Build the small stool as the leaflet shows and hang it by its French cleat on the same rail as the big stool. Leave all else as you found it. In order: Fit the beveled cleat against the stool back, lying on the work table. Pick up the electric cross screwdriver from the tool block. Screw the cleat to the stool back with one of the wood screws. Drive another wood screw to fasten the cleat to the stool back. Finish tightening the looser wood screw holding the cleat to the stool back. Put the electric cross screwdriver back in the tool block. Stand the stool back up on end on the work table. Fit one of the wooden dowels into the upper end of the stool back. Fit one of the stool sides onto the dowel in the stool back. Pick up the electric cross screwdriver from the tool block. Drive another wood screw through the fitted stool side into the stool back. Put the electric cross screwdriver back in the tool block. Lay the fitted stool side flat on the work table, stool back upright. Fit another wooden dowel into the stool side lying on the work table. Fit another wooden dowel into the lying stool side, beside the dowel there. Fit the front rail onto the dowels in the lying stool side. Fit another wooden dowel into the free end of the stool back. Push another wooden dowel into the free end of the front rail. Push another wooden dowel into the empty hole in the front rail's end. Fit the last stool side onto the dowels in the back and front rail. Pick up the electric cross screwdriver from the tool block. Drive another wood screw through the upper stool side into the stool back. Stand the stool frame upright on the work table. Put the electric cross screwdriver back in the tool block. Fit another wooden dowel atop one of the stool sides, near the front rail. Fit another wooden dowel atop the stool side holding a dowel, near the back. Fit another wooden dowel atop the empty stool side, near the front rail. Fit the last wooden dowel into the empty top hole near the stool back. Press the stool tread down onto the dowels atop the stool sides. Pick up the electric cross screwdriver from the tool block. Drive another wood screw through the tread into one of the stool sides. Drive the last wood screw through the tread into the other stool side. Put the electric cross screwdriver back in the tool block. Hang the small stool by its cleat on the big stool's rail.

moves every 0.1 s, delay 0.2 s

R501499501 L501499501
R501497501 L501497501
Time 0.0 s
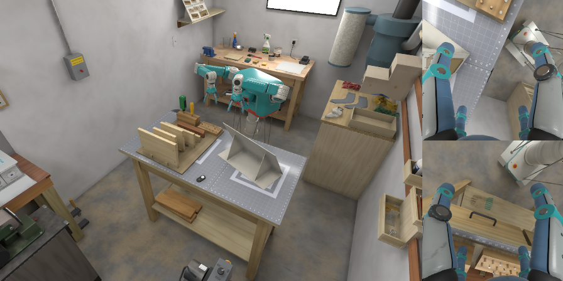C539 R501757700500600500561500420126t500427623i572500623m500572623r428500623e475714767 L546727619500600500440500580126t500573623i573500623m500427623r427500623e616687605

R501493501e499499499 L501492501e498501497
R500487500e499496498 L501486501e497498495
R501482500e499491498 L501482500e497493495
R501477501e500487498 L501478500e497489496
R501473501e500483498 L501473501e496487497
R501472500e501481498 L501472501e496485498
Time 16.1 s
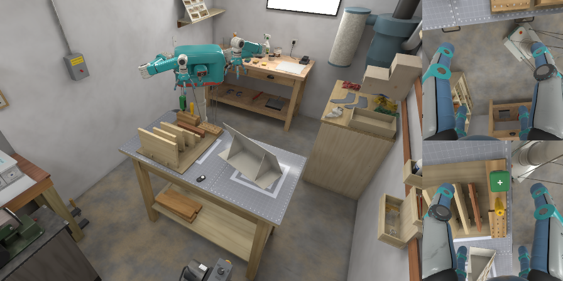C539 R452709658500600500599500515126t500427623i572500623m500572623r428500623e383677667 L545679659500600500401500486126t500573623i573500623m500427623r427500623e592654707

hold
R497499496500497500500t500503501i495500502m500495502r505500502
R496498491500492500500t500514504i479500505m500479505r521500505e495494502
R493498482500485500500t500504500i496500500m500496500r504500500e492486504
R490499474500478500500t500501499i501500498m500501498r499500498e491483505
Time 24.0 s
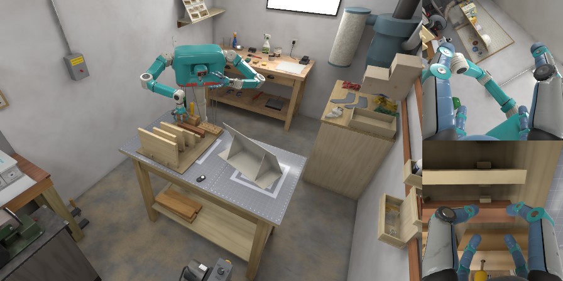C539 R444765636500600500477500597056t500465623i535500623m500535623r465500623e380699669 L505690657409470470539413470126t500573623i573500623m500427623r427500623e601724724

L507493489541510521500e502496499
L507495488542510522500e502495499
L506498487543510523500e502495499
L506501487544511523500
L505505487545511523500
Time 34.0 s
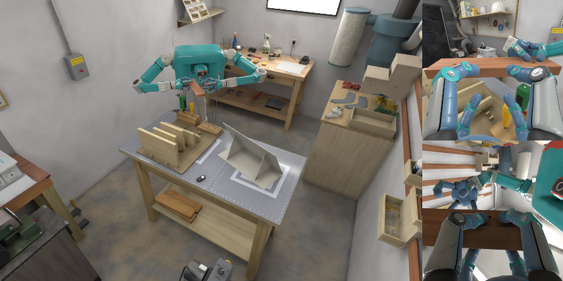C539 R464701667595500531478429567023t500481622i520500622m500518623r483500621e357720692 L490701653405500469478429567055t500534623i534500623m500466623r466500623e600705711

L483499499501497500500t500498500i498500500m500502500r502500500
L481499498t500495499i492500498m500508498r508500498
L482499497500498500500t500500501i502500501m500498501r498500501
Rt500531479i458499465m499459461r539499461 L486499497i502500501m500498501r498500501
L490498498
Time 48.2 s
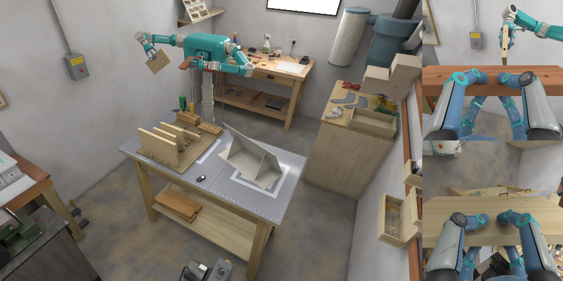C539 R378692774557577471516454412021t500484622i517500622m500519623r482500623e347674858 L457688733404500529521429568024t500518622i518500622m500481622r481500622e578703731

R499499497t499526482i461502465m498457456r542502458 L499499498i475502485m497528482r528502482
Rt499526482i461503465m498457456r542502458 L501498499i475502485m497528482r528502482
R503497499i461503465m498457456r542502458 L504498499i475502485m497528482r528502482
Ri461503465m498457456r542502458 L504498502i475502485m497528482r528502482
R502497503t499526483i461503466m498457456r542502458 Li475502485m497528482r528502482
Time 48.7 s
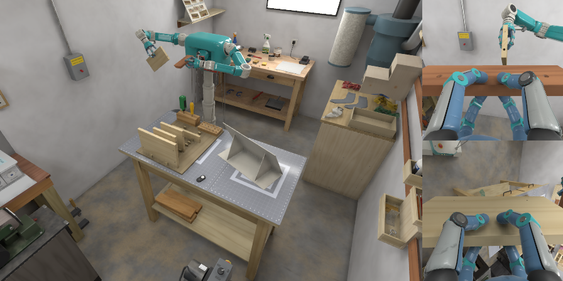C539 R374693786555577466508455411021t500484622i517500622m500519623r482500623e352674873 L450689738407500537526429565024t500518622i518500622m500481622r481500622e571703727

Rt499526483i461503466m498457456r542502458 Li475502485m497528482r528502482
Rt499526483i461503466m498457456r542502458 Li475502485m497528482r528502482
Rt499526483i461503466m498457456r542502458 Li475502485m497528482r528502482
Rt499526483i461503466m498457456r542502458 Li475502485m497528482r528502482
Rt499526483i461503466m498457456r542502458 Li475502485m497528482r528502482 B501500500
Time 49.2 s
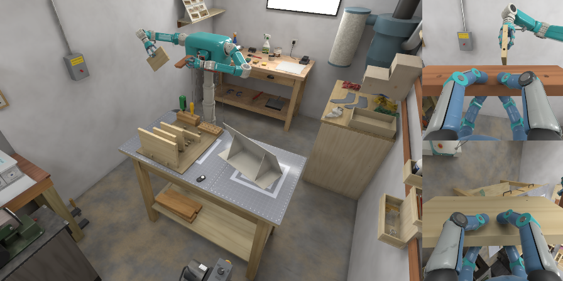C539 R375693786554577466508455411021t500484622i517500622m500519623r482500623e352674874 L451689739407500537526429565024t500518622i518500622m500481622r481500622e571703727

Rt499526483i461503466m498457456r542502458 Li475502485m497528482r528502482 B507500500
Rt499526483i461503466m498457456r542502458 Li475502485m497528482r528502482 B516500501
Rt499526483i461503466m498457456r542502458 Li475502485m497528482r528502482 B526500505
Rt499526483i461503466m498457456r542502458 Li475502485m497528482r528502482 B536501510
Rt499526483i461503466m498457456r542502458 Li475502485m497528482r528502482 B545501511
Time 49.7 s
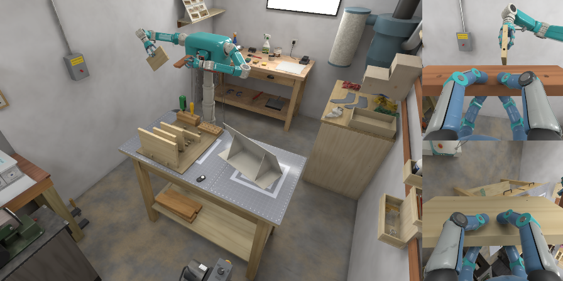C539 R373692786554577465507454411021t500484622i517500622m500519623r482500623e351674873 L448688738408500539527429565024t500518622i518500622m500481622r481500622e568703723

Ri461503466m498457456r542502458 Li475502485m497528482r528502482 B552502512
Ri461503466m498457456r542502458 Li475502485m497528482r528502482 B558502513
Rt499526484i461503466m498457456r542502458 Li475502485m497528482r528502482 B563503510
Rt499526484i461503466m498457456r542502458 Li475502485m497528482r528502482 B566503508
Ri462503466m498457456r542502458 Li475502485m497528482r528502482 B568504506
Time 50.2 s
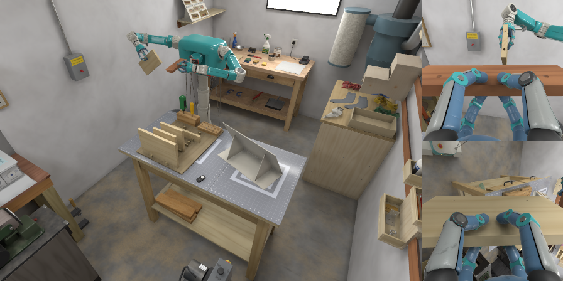C539 R360693762554577466508455411021t500484622i517500622m500519623r482500623e336674850 L435689715407500537526429565024t500518622i518500622m500481622r481500622e556703703

Rt499526483i462503466m498457456r542502458 Li475502485m497528482r528502482 B568504503
Rt499526483i462503466m498457456r542502458 Li475502485m497528482r528502482 B566504498
Rt499526483i462503466m498457456r542502458 Li475502485m497528482r528502482 B563503495
Rt499526483i462503466m498457455r542503457 Li475502485m497528482r528502482 B558503495
Rt499526483i462503466m498457455r542503457 Li475502485m497528482r528502482 B551503495
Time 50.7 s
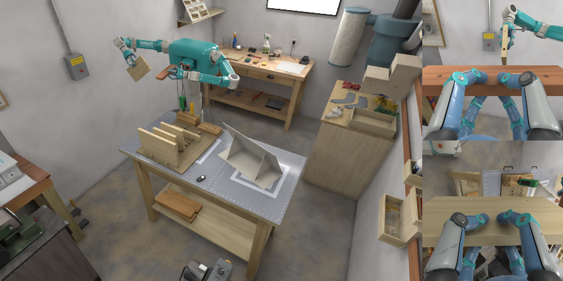C539 R343693727556577468511455411021t500484622i517500622m500519623r482500623e317674814 L420689682406500534524429566024t500518622i518500622m500481622r481500622e541703675

Rt499525483i462503466m498457455r542503457 Li475502485m497528482r528502482 B542503494
Rt499525483i462503466m498457455r542503457 Li475502485m497528482r528502482 B533503491
Rt499525483i462503466m498457455r542503457 Li475502485m497528482r528502482 B524503488
Rt499525483i462503466m498457455r542503457 Li475502485m497528482r528502482 B514503486
Rt499525483i462503466m498456455r542503457 Li475502485m497528482r528502482
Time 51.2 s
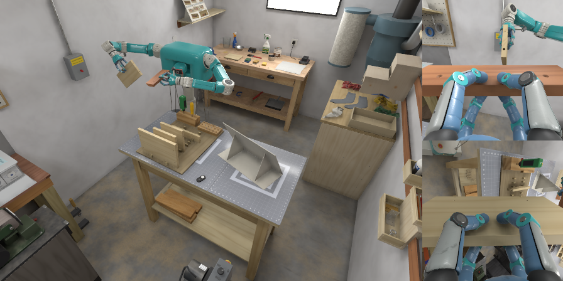C539 R331693702556577469513455412021t500484622i517500622m500518623r482500623e304674789 L409689659405500532523429567024t500518622i518500622m500481622r481500622e531703655

Rt499525483i462503466m498456455r542503457 Li475502485m497528482r528502482
Ri462503466m498456455r542503457 Li475502485m497528482r528502482
Ri462503466m498456455r542503457 Li475502485m497528482r528502482
Rt499525484i462503466m498456455r542503457 Li475502485m497528482r529502482
Rt499525484i462503466m498456455r542503457 Li475502485m497528482r529502482
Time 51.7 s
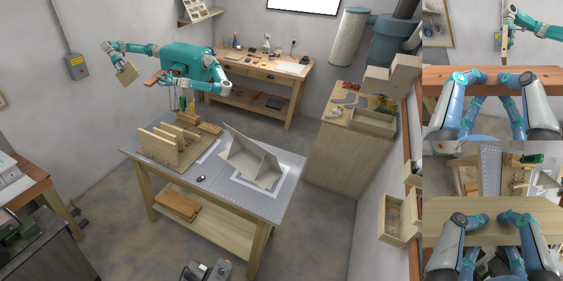C539 R329692703555577467511455412021t500484622i517500622m500518623r482500623e303674789 L406689658406500534524429566024t500518622i518500622m500481622r481500622e526703650

Rt499525484i462503466m498456455r542503457 Li475502485m497528482r529502482
Rt499525484i462503466m498456455r542503457 Li475502485m497528482r529502482
Rt499525484i462503466m498456455r542503457 Li475502485m497528482r529502481
Rt499525484i462503466m498456455r542503457 Li475502485m497528482r529502481
Rt499525484i462503466m498456455r542503457 Li475502485m497528482r529502481 B500500500
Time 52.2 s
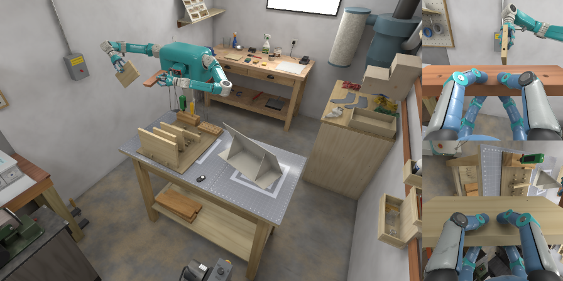C539 R328693703555577468511455411021t500484622i517500622m500518623r482500623e303674789 L406689658406500534524429566024t500518622i518500622m500481622r481500622e526703650

Rt499525484i462503466m498456455r542503457e499512496 Li475502485m497528482r529502481
Rt499525484i462504466m498456455r542503457e499520493 Li475502485m497528482r529502481
Rt499525484i462504467m498456455r542503457e499522492 Li475502485m497528482r529502481
Rt499525484i462504467m498456455r542503457e500522489 Li475502485m497528482r529502481e500500501
Rt499525484i462504467m498456455r542503457e501522488 Li475502485m497528482r529502481
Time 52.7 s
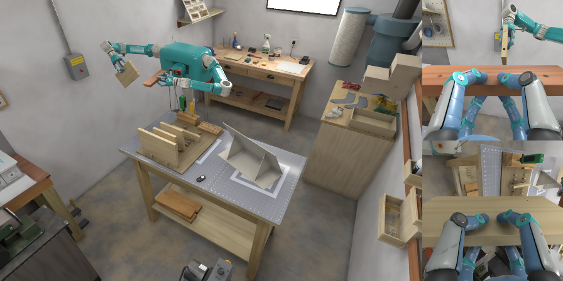C539 R329693703556576467511455412021t500484622i517500622m500518623r482500623e303679788 L406689658406500534524429566024t500518622i518500622m500481622r481500622e526703649

Rt499525484i462504467m498456455r542503457e502524487 Li475502485m497528482r529502481
R501498502t499525484i462504467m498456455r542503457e502518490 Li475502485m497528482r529502481
Rt499525484i462504467m498456455r542503457 Lt499481490i475502485m497528482r529502481
Rt499524484i462504467m498456455r542503457 Lt499481490i475502485m497528482r529502481
Rt499524485i462504467m498456455r542503457 Li475502485m497528482r529502481
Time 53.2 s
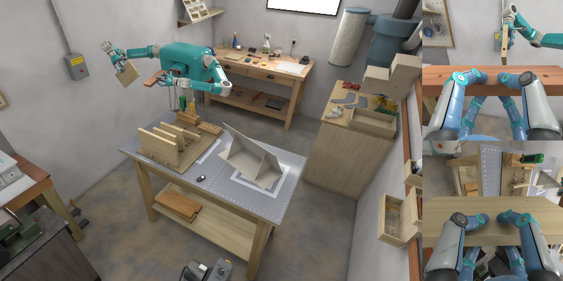C539 R328693703556577467511455411021t500484622i517500622m500518623r482500623e303690782 L406689658406500534524429566024t500518622i518500622m500481622r481500622e526703650

Rt499524485i462504467m498456455r542503457 Lt499481489i475502485m497528481r529502481
Rt499524485i462504467m498456455r542503457 Lt499481489i475502485m497528481r529502481
R503499500501501498500t499524485i462504467m498456455r542503457 Lt499481489i475502485m497528482r529502481
R506500499503502496500t499524485i462504467m498456455r542503457 Lt499481489i475502485m496528482r529502481
R513503497506504491500t499524485i462504467m498456455r542503457 Lt499481489i475502485m496528482r529502481
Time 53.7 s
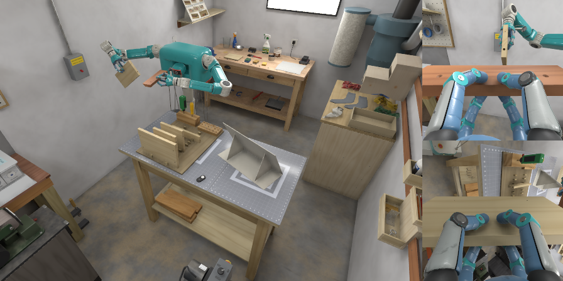C539 R328693703556577468511455411021t500484622i517500622m500518623r482500623e303690782 L406689658406500534524429566024t500518622i518500622m500481622r481500622e526703650

R521505495510508485500t499524485i462504467m498456455r542503457 Lt499481489i475502485m496528481r529502481
R528509492513510480500t499524485i462504467m498456455r542503457 Lt499481489i475502485m496528481r529502481
R533510491515511476500t499524485i462504467m498456455r542503457 Lt499481489i475502485m496528481r529502481
R535511490517512475500t499524485i462504467m498456455r542503457 L503501505500502500500t499481489i475502485m496528482r529502481
R535511490517513475500t499524485i462504467m498456455r542503457 L506505511500504500500t499481489i475502485m496528482r529502481e501513504
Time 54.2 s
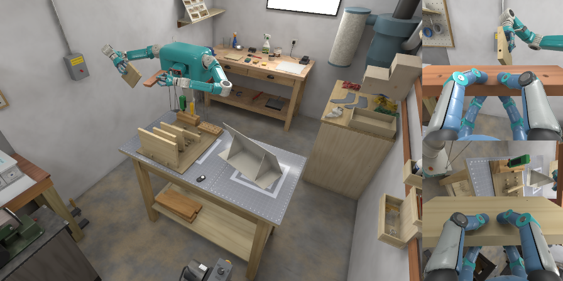C539 R337696700568568472492468406021t500484622i517500622m500518623r482500623e304695779 L406689658406500534524429566024t500518622i518500622m500481622r481500622e526703650

R536512491517513475500t499524485i462504467m498456455r542503457 L510512520500507500500t499481489i475502485m496528481r529502481e502521507
R536512491517513475500t499524485i462504467m497456454r542503457 L515520530500511500500t499481489i475502485m496528481r529502481e505525510
R536512491516513475500t499524485i462504467m497456454r542503457 L515525528500511501500t499481489i476502485m496528481r529502481e505524511
R536512491516513475500t499524485i462504467m497456454r542503457 L510526517500507501500t499481489i476502485m496528482r529502481e503521510
R535512491517512474500t499524485i462504467m497456454r542503457 L504518508499503500500t499481489i476502485m496528482r529502481e501514507
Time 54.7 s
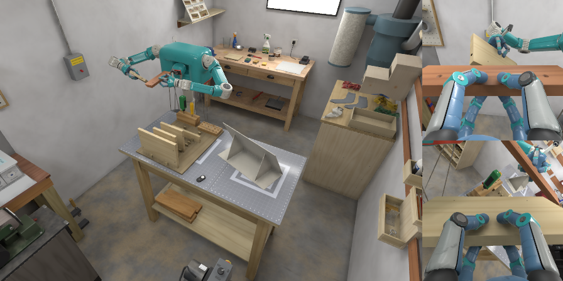C539 R357702694587541471464511407021t500484622i517500622m500518623r482500623e307708777 L410695666410500544531429563024t500518622i518500622m500481622r481500622e527711652

R536512491517512474500t499524485i462504467m497456454r542503457 L501507503t499481489i476502485m496528482r529502481
R534511492515512476500t499524485i462504467m497456454r542503457 Lt499481489i476502485m496528481r529502481
R531510493514511479500t499524485i462504467m497456454r542503456 Lt499481490i476502486m496528482r529502481
R524507495511508484500t499524485i462504467m497456454r542503457 Lt499482490i476502486m496528482r528502482
R515504497507505490500t499524485i462504467m497456454r542503457 Lt499482490i476502486m496528482r528502482
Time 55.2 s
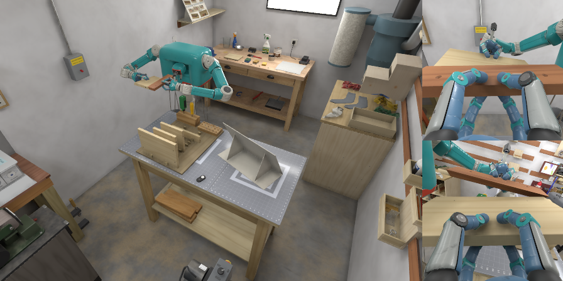C539 R376709689590510457460556428021t500484622i517500622m500518623r482500623e313723780 L412703670413500550535429561024t500518622i519500622m500481622r481500622e528717655

R507501499503503494500t499524485i462504467m497456454r542503457 Lt499481489i476502485m496528481r528502481
R503499501t499524485i462504467m497456454r542503457 Lt499481489i476502486m496528482r529502481
Rt499524485i462504467m497456454r542503456 Li476502486m496528482r528502482
R501498501t499524485i462504467m497456454r542503456 Lt499482490i476502486m496528482r528502482
Rt499524486i462504468m497456455r542503457 Lt499482490i476502486m496528482r528502482
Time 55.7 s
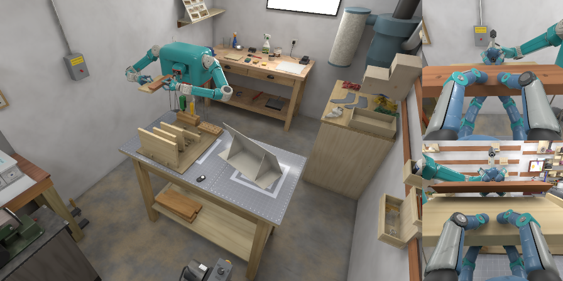C539 R384711687586500450465571439021t500484622i517500622m500518623r482500623e316728781 L412703670413500550535429561024t500518622i519500622m500481622r481500622e528717655

Rt499524486i462504468m497456455r542503457 Li476502486m496528482r528502482
Rt499524485i462504467m497456454r542503456 L500499502t499481489i476502485m496528481r528502481
Rt499524485i462504468m497456455r542503457 L499500504t499481489i476502485m496528481r528502481
Rt499524485i462504468m497456455r542503457 L497500506500501499500t499481490i476502486m496528482r528502482
Rt499524485i462504468m497456454r542503457 L494501507500501498500t499482490i476502486m496528482r528502482
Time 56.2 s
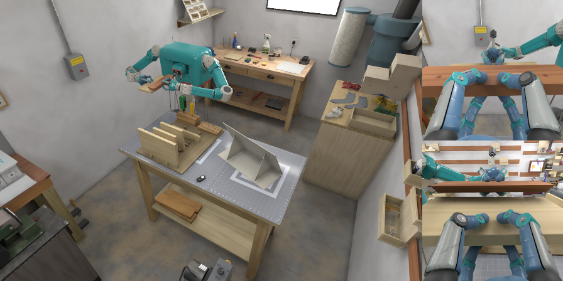C539 R384711687586500450465571439021t500484622i517500622m500518623r482500623e316728781 L412703670413500550535429562024t500518622i519500622m500481622r481500622e528717655

Rt499524485i462504468m497456454r542503457 L493502507500500498500t499482490i476502486m496528482r528502482
Rt499524485i462504468m497456454r542503457 L496503506i476502486m496528482r528502482
Rt499524485i462504468m497456454r542503457 L499503504i476502486m496528482r528502482
Rt499524485i462504468m497456454r542503457 L500503502500500500500t499481489i476502486m496528482r528502482
Rt499524485i463504468m497456454r542503457 L500503501t499486493i482502491m498521488r521502488
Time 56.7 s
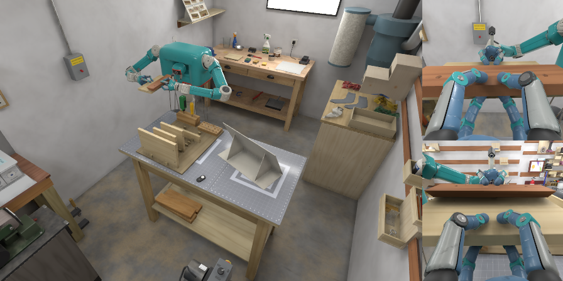C539 R384711687587500450465571439021t500484622i517500622m500518623r482500623e316728781 L409705673414502550534428561024t500518622i519500622m500481622r481500622e526716654

Rt499524485i463504468m497456454r542503457 Lt500496498i495501498m499507497r507501497
Rt499524485i463504468m497456454r542503457 Lt500501500i501500500m500499500r499500500
Rt499524485i463505468m497456454r542503457 Lt500502500i502500500m500498500r498500500
Rt499524485i463505468m497456454r542503457 Lt500503500i503500500m500497500r497500500
Rt499524485i463505468m497456454r542504457 Lt500505500i504500500m500496500r496500500
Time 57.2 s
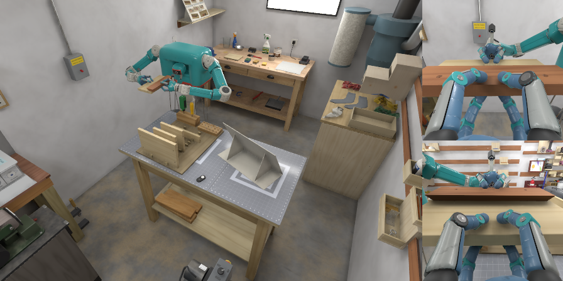C539 R384712687586500450464571439021t500484622i517500622m500518623r482500623e316728781 L409706673414502550534428561027t500520623i520500622m500479622r479500622e526717655

Rt499524485i463505468m497456454r542504457 Lt500514500i514500501m500486501r486500501
Rt499524485i463505468m497456454r542504457 Lm500483501
Rt499524485i463505468m497456454r542504457 Lt500508500i509500500m500483500r491500500
Rt499524485i463505468m497456454r542504457 Li504500500m500487500
Rt499524485i463505468m497456454r542504457 Lm500491500r499500500
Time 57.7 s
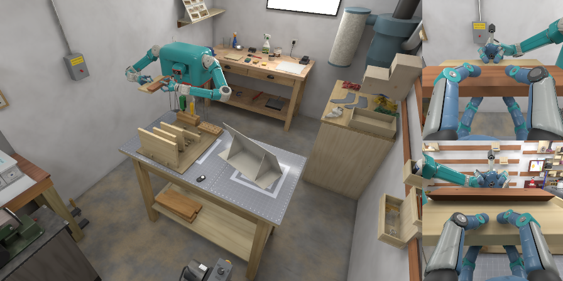C539 R384712687586500450464571439022t500483622i517500622m500518623r482500623e316728781 L409706673414502550534428561053t500534623i532500623m500467623r467500623e526717655

Rt499524485i463505468m497456454r542504457
Rt499524485i463505468m497456454r542504456 Lm500498501
Rt499524485i463505468m497456454r542504456 Lm500500501
Rt499524485i463505468m497456454r542504456 L501499501m500502501
Rt499524485i463505468m497456454r542504456 L504499500m500503501
Rt499524485i463505468m497456454r542504456 L508498497m500504501
Rt499524485i463505468m497456454r542504456 L512496495m500505500
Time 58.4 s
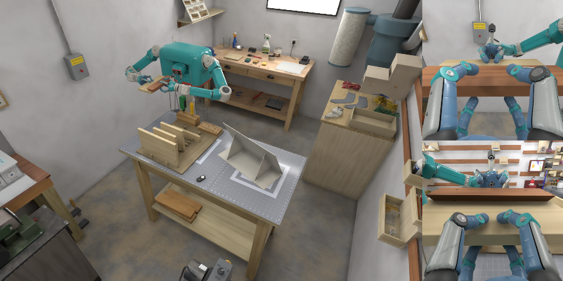C539 R384712687586500450464571439022t500483622i517500622m500518623r482500623e316728781 L409706673414502550534428561063t500535623i535500623m500459623r465500623e526717655

Rt499524485i463505468m497456454r542504456 L513494494m500505500
Rt499524485i463505468m497456454r542504456 L510488496500499500500
Rt499524485i463505468m497456454r542504456 L507484498501498500500
Rt499524485i463505468m497456454r542504456 L504484500
Rt499523485i463505468m497456454r542504456 L503488500500499500500
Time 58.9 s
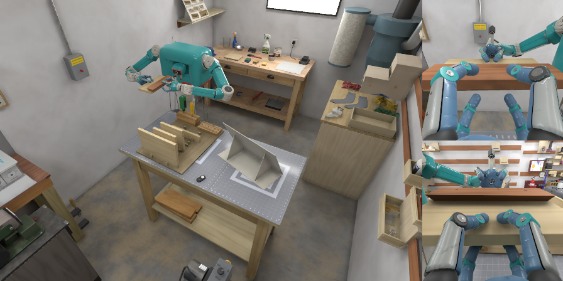C539 R384712687587500450464571439022t500483622i517500622m500518623r482500623e316728781 L414704670413502550533428561057t500535623i535500623m500464623r465500623e531716656

Rt499523485i463505468m497456454r542504456
Rt499523485i463505468m497456454r542504456
Rt499523485i463505468m497456454r542504456
Rt499523486i463505469m497456455r542504457
Rt499523486i463505469m497456455r542504457 L500499502
Rt499523486i463505469m497456455r542504457 L497499503500501500500
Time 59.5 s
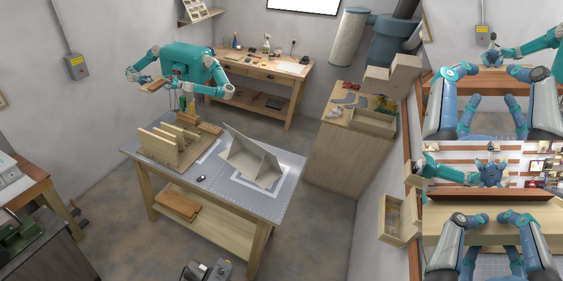C539 R384712687587500450464571439022t500483622i517500622m500518623r482500623e316728781 L415699670412502548532428561056t500535623i535500623m500465623r465500623e532713655

Rt499523485i463505468m497456454r542504456 L493500505500502501500
Rt499523486i463505469m497456455r542504457 L492500505
Rt499523486i463505469m497456455r542504457 L493499505
Rt499523486i463505469m497456455r542504457 L495498504
Rt499523486i463505469m497456455r542504457 L495499505
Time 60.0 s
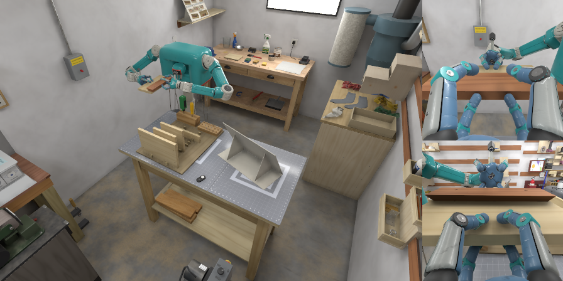C539 R384712687586500450464571439022t500483622i517500622m500518623r482500623e316728781 L413700671413501550534428561056t500535623i535500623m500465623r465500623e529714655

Rt499523486i463505469m497456455r542504457 L494499505500499500500
Rt499523486i463505469m497456455r542504457 L494499505
Rt499523486i463505469m497456454r542504457 L495498505
Rt499523486i463505469m497456454r542504457 L496498504
Rt499523486i463505469m497456454r542504457
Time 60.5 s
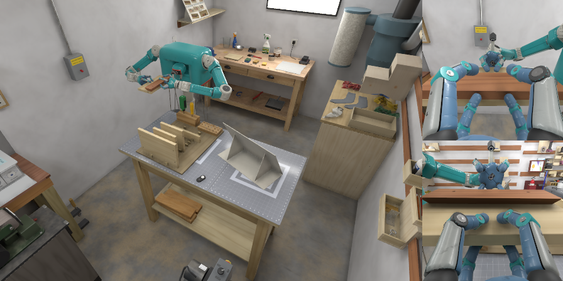C539 R384712687587500450464571439022t500483622i517500622m500518623r482500623e316728781 L409700673413501549533428561056t500535623i535500623m500465623r465500623e527714653

Rt499523486i463505469m497456454r542504457
Rt499523486i463505469m497456454r542504457 L503499500
Rt499523486i463505469m497456454r542504457 L506499498
Rt499523486i463505469m497456454r542504457 L507499498
Rt499523486i463505469m497456454r542504457 L507498498
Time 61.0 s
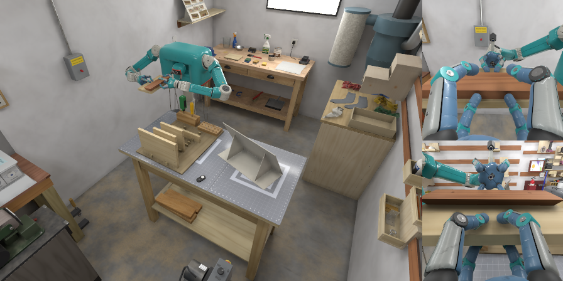C539 R384712687587500450464571439022t500483622i517500622m500518623r482500623e316728781 L409700673413501549533428561056t500535623i535500623m500465623r465500623e526714653

Rt499523486i463505469m497456454r542504457 L504498499
Rt499523486i463505469m497456454r542504457 Le502497499
Rt499523486i463505469m497456454r542504457
Rt499523486i463505469m497456454r542504457
Rt499523486i463505469m497456454r542504457 L503499500t500502500i502500500m500498500r499500500
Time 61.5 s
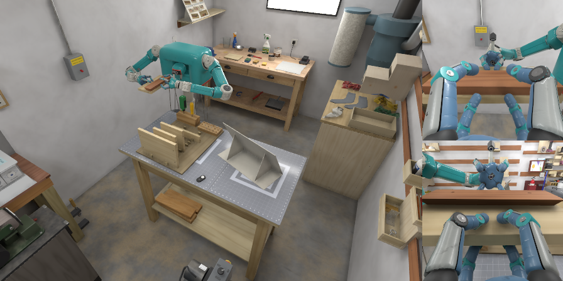C539 R384712687587500450464571439022t500483622i517500622m500518623r482500623e316728781 L411700672413501549533428561056t500535623i535500623m500465623r465500623e528713654

Rt499523486i463505469m497456454r542504457 L512499495
Rt499523486i463505469m497456454r542504457 L520499491498502501500t500502500i503500500m500497500r498500500
Rt499523486i463505469m497456454r542504457 L521501492491509502500i502500500r498500500
R501500501t499523486i463505469m497456454r542504457 L517504495484516502500t500502500i502500500m500498500r497500500
R500506501t499523486i463505469m497456454r542504457 L512505497479520503500r498500500
